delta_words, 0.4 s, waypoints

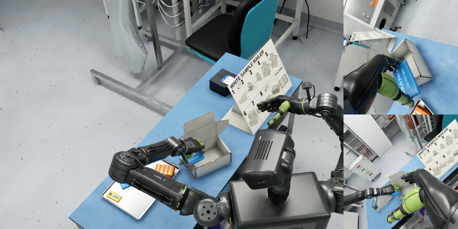R 230 1136 1022, -88 42 -23, -15 21 97, 96, tips 15 -12 123, 21 106 124, 4 106 125, -13 107 122, -28 104 102. L -64 1464 1089, -15 96 23, -85 -1 -53, 96, tips 15 10 124, 21 -104 125, 4 -103 126, -12 -98 122, -28 -98 105. Base. Camera 1593, -8 73 68, 99 11 0

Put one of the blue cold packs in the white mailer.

R right 1 tipaway 0 L right 72 down 18 away 66 tipaway 1 cw 7 close 13t501488503i499506502m500502500r500499500 B500500500
